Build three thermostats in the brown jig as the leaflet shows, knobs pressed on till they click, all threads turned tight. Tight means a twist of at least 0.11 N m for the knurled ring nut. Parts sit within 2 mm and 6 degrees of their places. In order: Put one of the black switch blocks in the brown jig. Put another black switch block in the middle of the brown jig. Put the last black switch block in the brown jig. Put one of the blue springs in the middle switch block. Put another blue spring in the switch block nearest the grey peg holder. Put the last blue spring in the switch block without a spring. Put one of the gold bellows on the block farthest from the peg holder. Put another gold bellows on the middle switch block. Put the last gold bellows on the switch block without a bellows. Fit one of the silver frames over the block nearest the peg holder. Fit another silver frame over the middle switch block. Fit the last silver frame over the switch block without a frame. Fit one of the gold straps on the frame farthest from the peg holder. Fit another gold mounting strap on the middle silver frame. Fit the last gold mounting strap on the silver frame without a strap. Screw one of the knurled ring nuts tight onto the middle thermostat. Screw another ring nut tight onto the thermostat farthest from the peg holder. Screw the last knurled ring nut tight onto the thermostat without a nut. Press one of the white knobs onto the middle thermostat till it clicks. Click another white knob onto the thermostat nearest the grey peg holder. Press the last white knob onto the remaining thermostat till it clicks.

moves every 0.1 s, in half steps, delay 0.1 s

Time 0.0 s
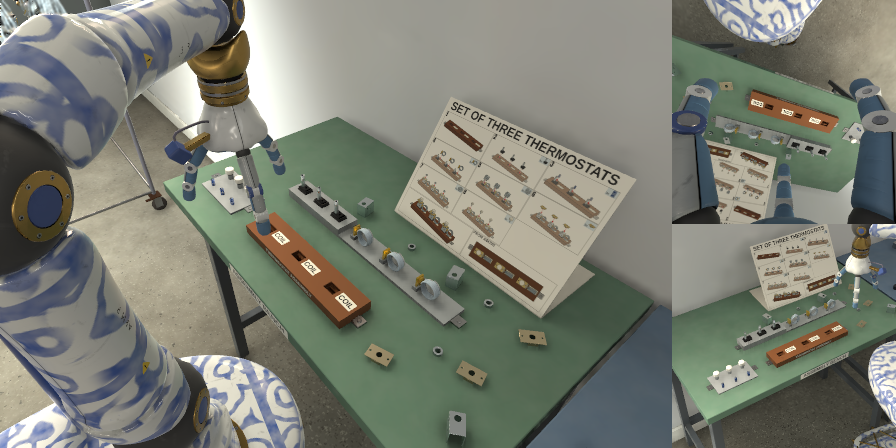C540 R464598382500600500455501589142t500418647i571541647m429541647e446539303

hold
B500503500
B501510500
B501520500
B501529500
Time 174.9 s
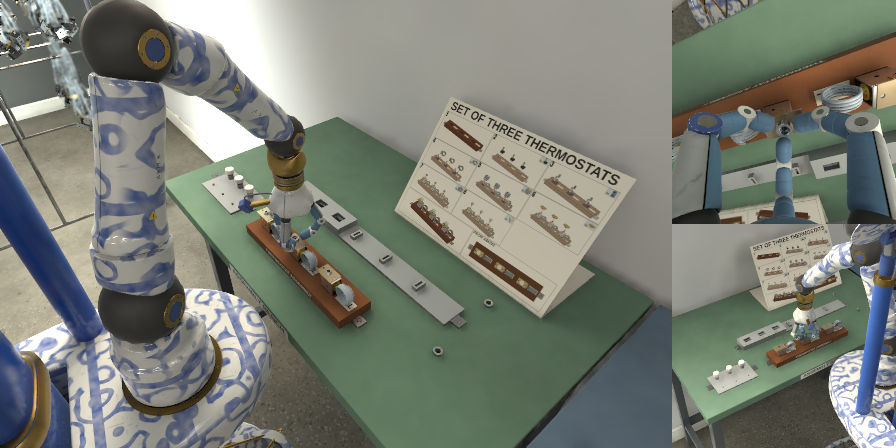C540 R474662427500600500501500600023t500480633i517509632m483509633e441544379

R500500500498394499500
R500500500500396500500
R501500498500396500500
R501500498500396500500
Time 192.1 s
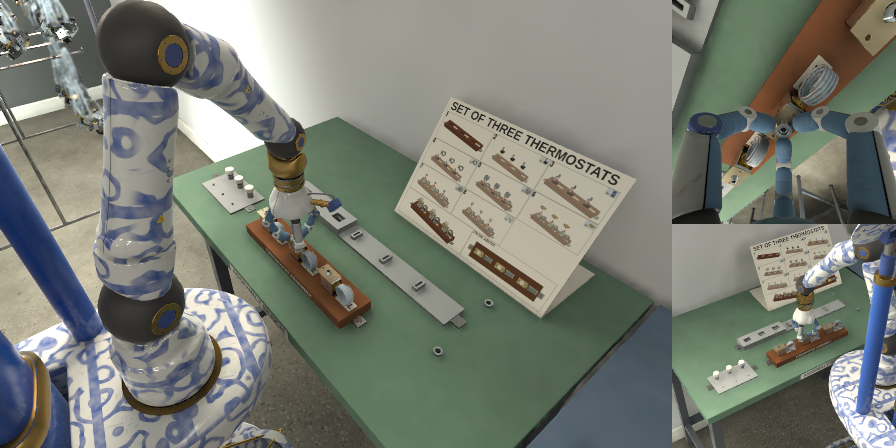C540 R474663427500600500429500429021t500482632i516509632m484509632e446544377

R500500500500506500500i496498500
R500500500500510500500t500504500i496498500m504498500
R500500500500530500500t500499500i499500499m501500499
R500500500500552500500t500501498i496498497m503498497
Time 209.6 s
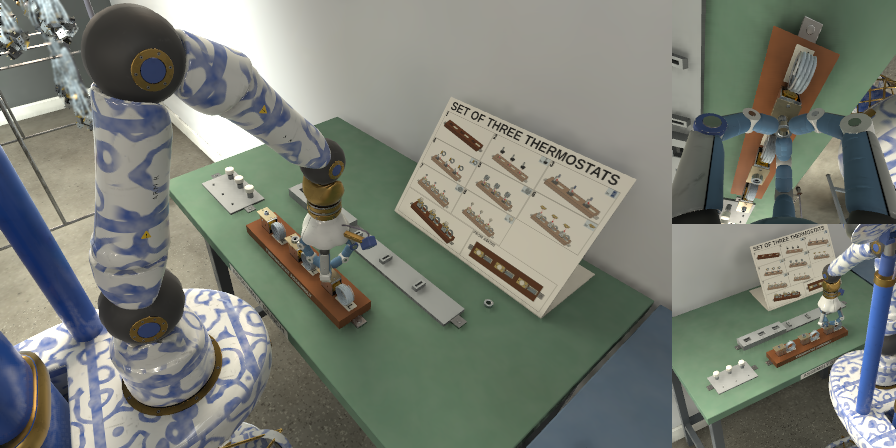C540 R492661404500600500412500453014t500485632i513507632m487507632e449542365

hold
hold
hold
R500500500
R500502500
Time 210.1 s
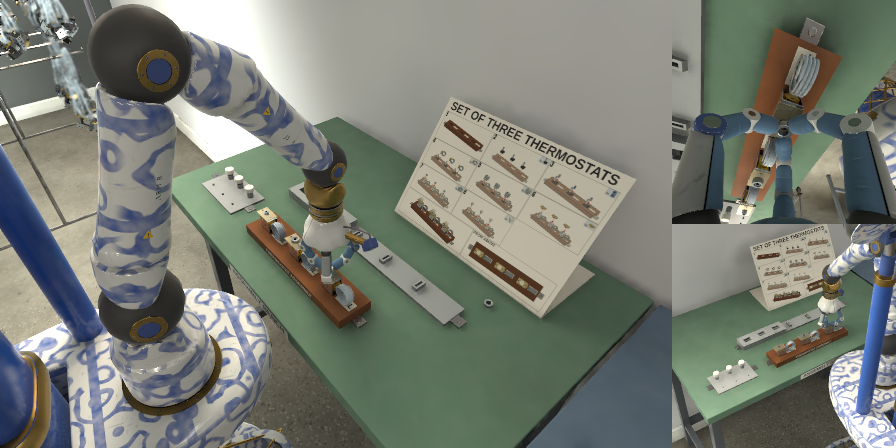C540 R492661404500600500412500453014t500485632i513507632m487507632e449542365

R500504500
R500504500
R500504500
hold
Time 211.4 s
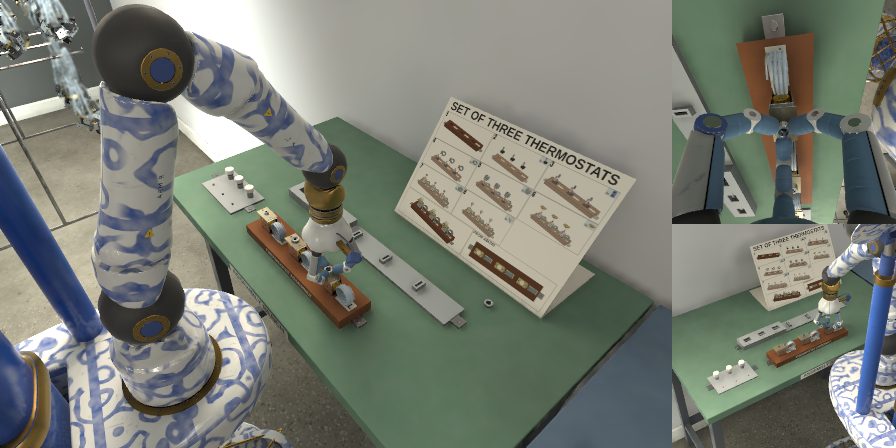C540 R492663404500600500402500518013t500486632i512507631m487507632e449542367

R498500499500606500500e492500512
R498500499500606500500
R498500499500606500500
R501500498499606502500
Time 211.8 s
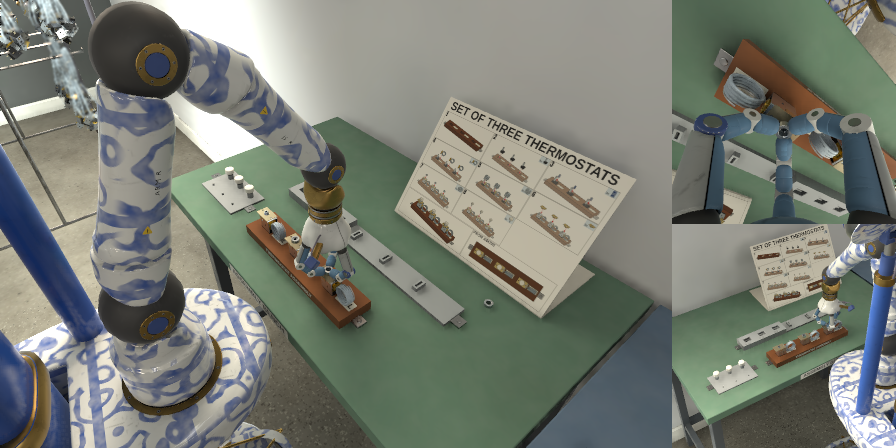C540 R492663404501600500444500583013t500486632i512507631m487507632e448542369

R500500500500606503500
R500500500500604500500
R498500499500606500500
R498500499500608500500
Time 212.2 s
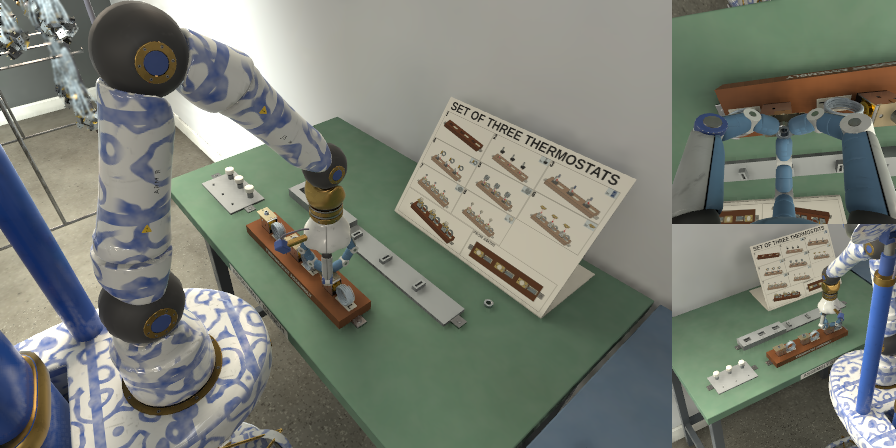C540 R492663404500600499520501598013t500486632i513507632m487507632e447542370

R500500500500604500500
R499500502500604500500
R499500502500608500500
R500500500500608500500
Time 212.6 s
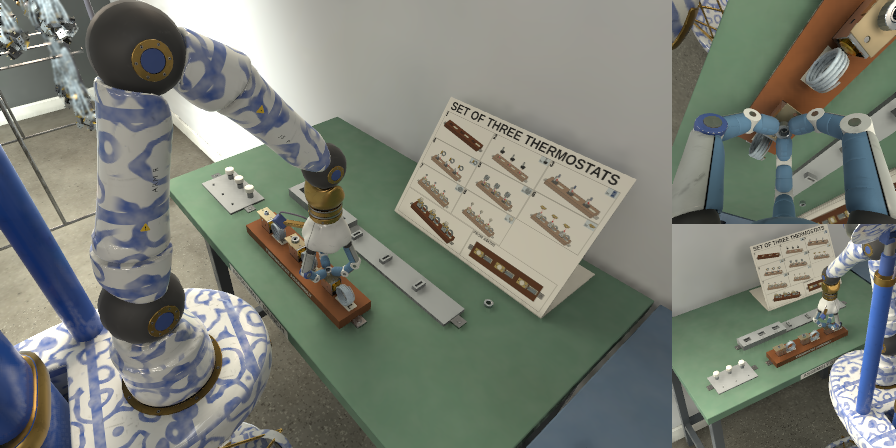C540 R492663404500600500584501554013t500486632i513507631m488507632e446542371

R500500500500604500500
R500500500501606498500
R500500500501606498500
R500500500500606500500
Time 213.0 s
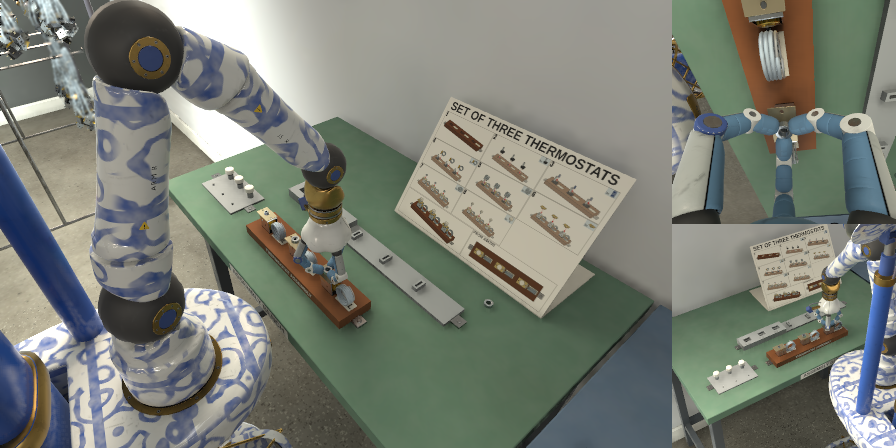C540 R492663404500600500597500478013t500486632i513507631m488507632e445542372

R500500500500606500500
R500500500500606500500
R500500500500604500500
R500500500501604498500
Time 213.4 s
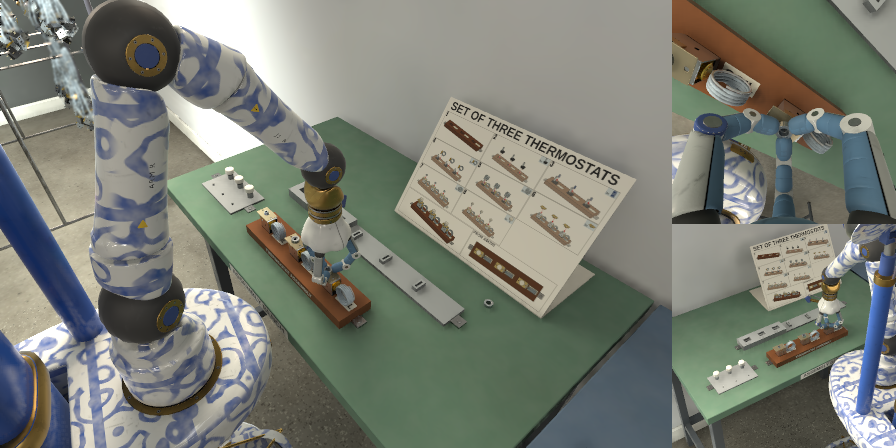C540 R492663404500600500552500415013t500486632i513507631m488507632e444543374

R500500500501608498500
R500500500500604500500
R502500501500586500500
R500500500500566500500
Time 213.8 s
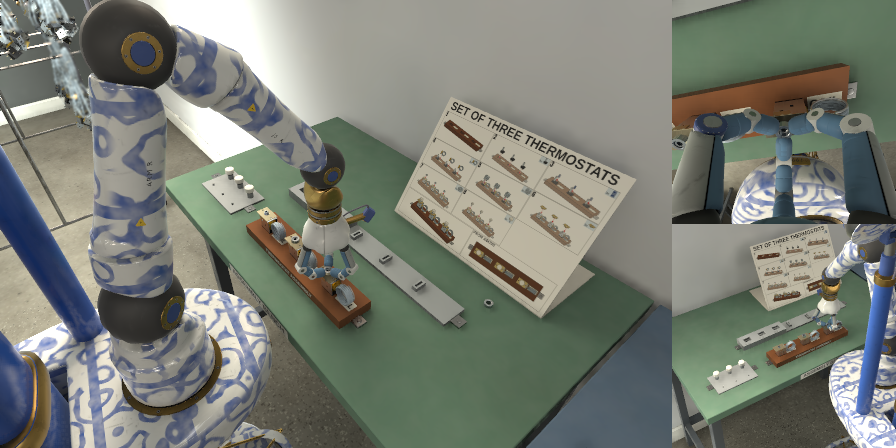C540 R492663404500600500478500403013t500486632i513507631m488507632e443543376

R501500498500538500500
R500500500
R500500500500502500500
hold
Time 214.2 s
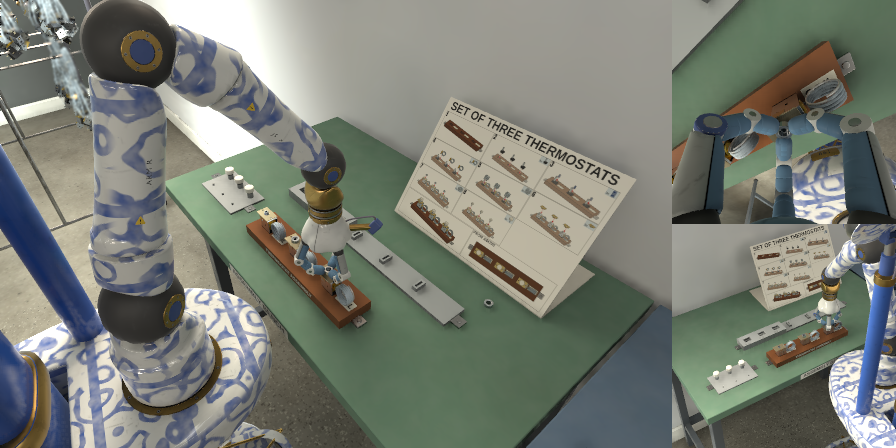C540 R492663404500600500455500411013t500486632i513507631m488507632e443543376

hold
R500500500500498500500t500502499i497499498m503498498
R500500500500496500500t500499500i499500500m501500500
R500500500500494500500i501500500m499500500
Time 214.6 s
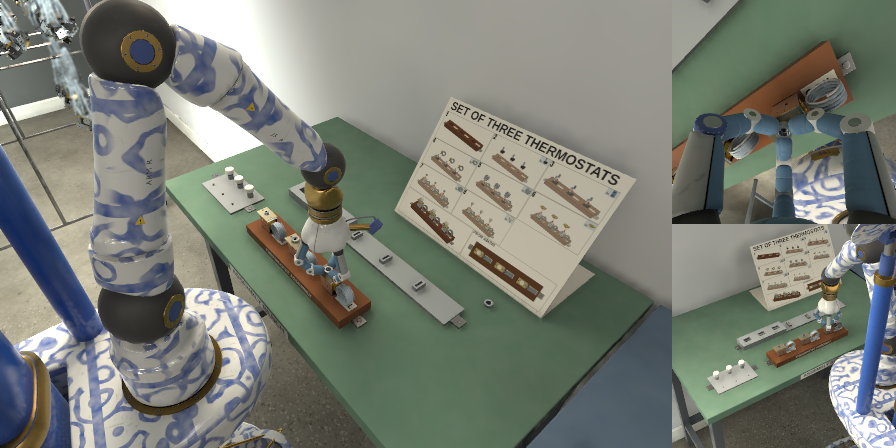C540 R492663404500600500456500410013t500485632i513507632m487507632e443543376

R500500500500490500500t500499500i501501500m498501500
R500498500500470500500t500498500i502501500m498501500
R500498500500446500500t500498500m498501500
R500496500500422500500
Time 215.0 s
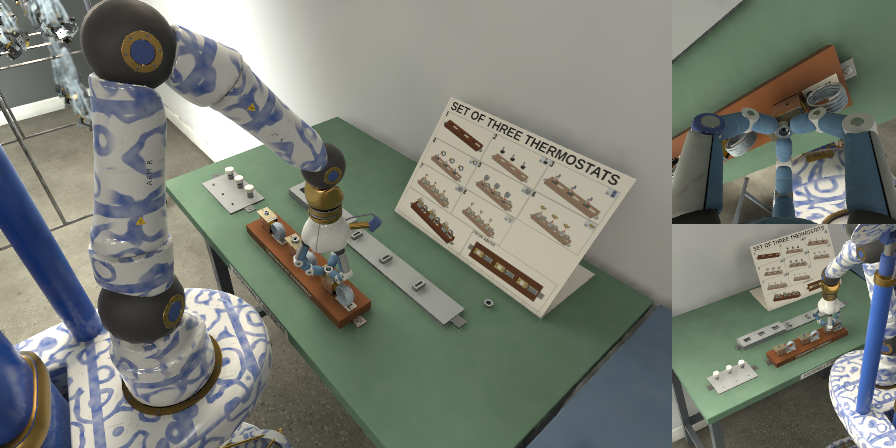C540 R492663404500600500472500404018t500483632i515508632m485508632e443543375

R500496500500406500500t500499500i501501500m499501500
R500498500500398500500t500499500i501501500m499501500
R500498500500396500500
R500498500500394500500t500499501
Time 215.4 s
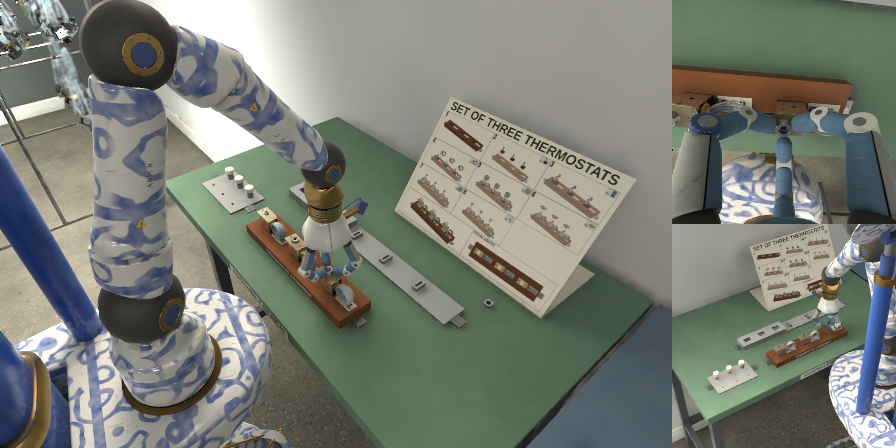C540 R492662404500600500541500409021t500482632i516509632m484509632e444542373

R498500499500396500500i501501501m499500501
R500500500500394500500
R500500500500396500500
R500498500500396500500e500502500
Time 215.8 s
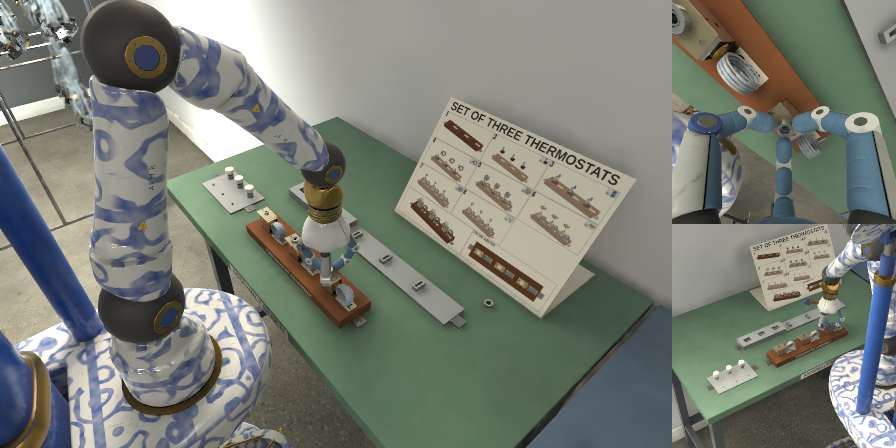C540 R492662404500600500594500465023t500481633i517510633m483509633e445542371

R500498500500396500500
R500500500498396499500
R501500498498396499500
R500500500499396502500
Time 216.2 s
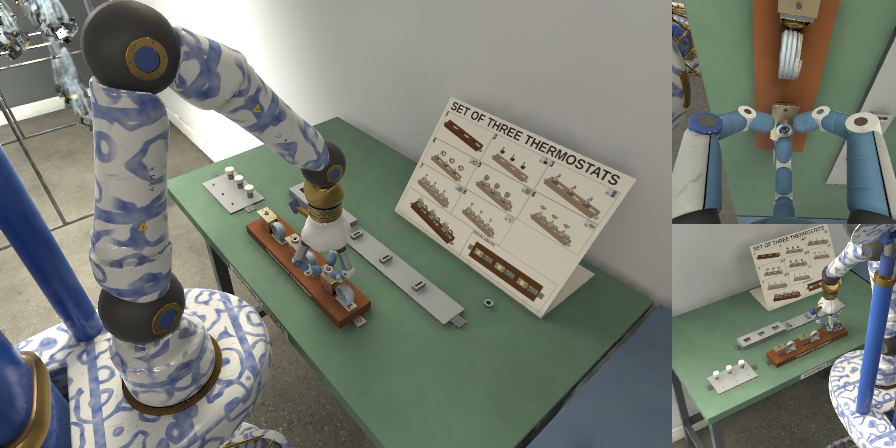C540 R492662404500600500591500541023t500481633i517510633m483509633e446542371

R500500500499394502500
R500500500500398500500
R500498500500398500500
R500498500500396500500
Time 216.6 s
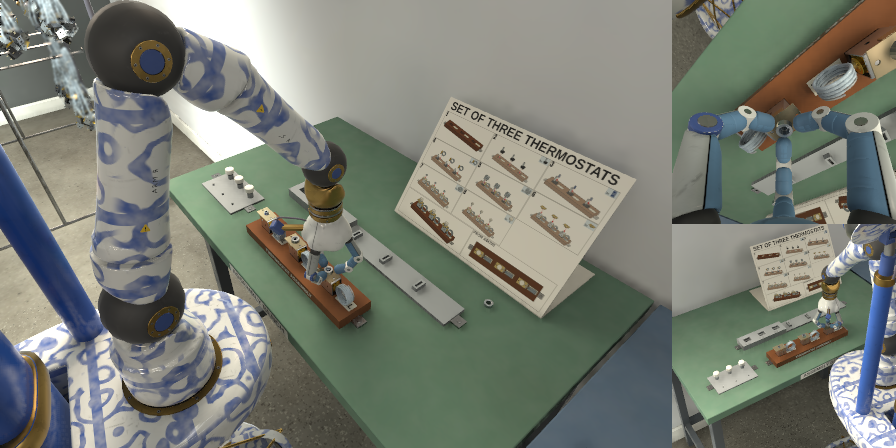C540 R492662404500600500536500593023t500481633i517510633m483509633e447542370

R500500500500396500500
R500500500500396500500
R501500498500396500500
R501500498500394500500
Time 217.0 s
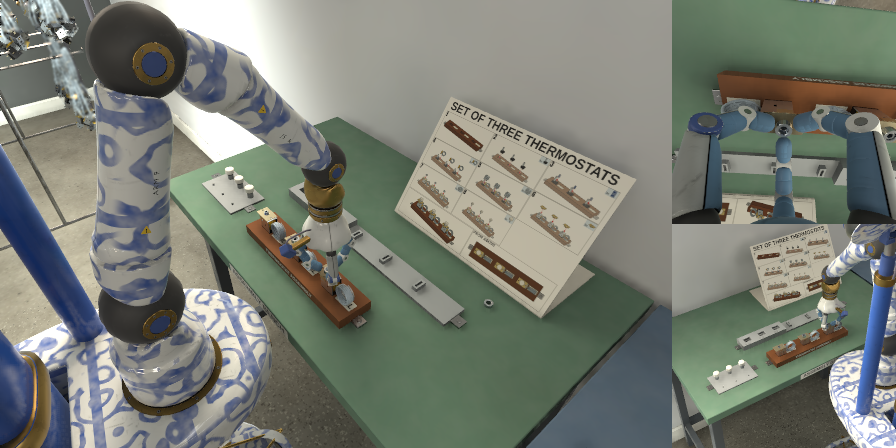C540 R492662404500600500459500591023t500481633i517510633m483509633e448542368

R500498500500396500500
R500498500501396498500
R500500500501396498500
R500502500500396500500
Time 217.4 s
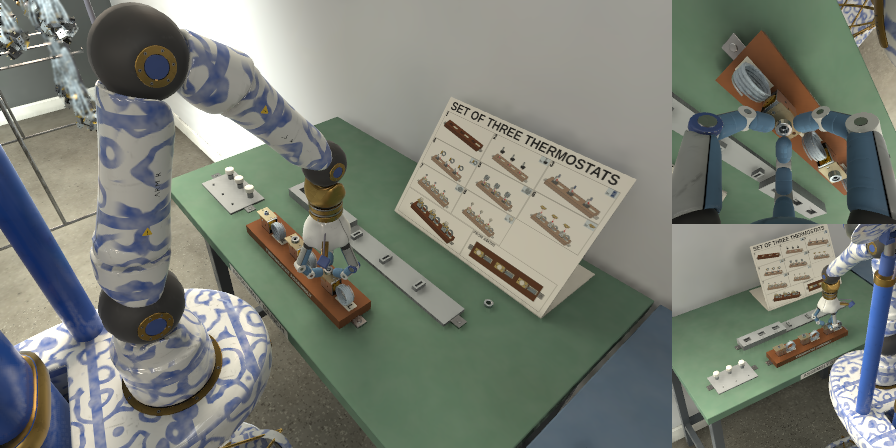C540 R492662404500600500406500535023t500481633i517510633m483509633e448542367

R500502500500400500500
R500502500500412500500
R498502499500434500500
R500502500500462500500
